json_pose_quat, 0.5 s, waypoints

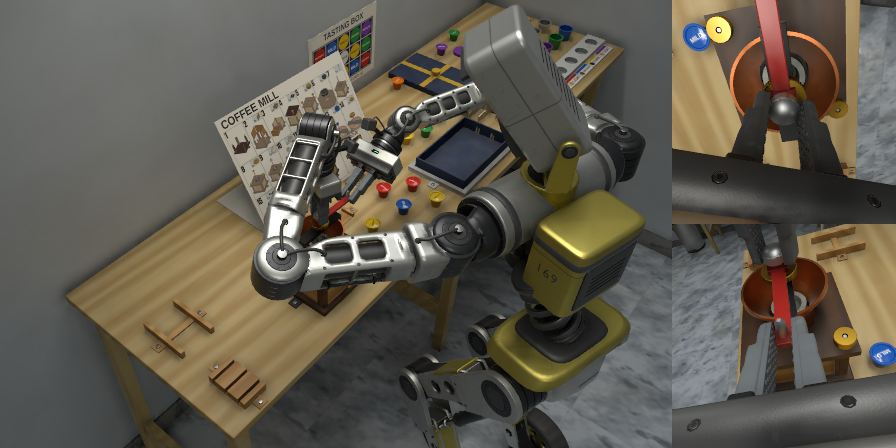R 364 206 191, -25 88 -41, 96 27 0, 14. L 339 299 206, 0 0 -100, -99 13 0, 23. Base. Camera -490 832 1140, 59 -41 -70, -57 -82 0
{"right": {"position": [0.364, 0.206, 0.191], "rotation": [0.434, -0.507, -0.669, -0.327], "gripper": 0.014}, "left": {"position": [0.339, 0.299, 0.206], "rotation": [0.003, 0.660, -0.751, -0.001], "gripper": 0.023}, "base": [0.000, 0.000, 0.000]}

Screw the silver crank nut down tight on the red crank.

{"right": {"rotation": [0.435, -0.507, -0.669, -0.327], "gripper": 0.012}, "left": {"rotation": [0.002, 0.126, -0.992, 0.001], "gripper": 0.000}}
